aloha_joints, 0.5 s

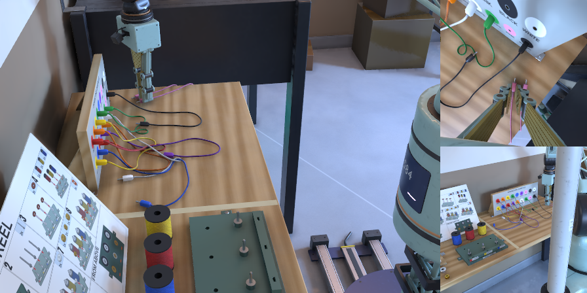R joints 35 57 83 0 39 -65, 769 -524 27, 0 0 -100, 49 -87 0, 11. Torso joints 160. Base. Camera 649 901 766, -6 -83 -56, -100 9 -2
[0.617, 1.003, 1.449, 0.002, 0.688, -1.126, 0.06, 0.160, 0.000, 0.000, 0.000]

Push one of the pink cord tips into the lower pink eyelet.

[0.604, 0.951, 1.450, -0.003, 0.740, -1.078, 0.00, 0.160, 0.000, 0.000, 0.000]
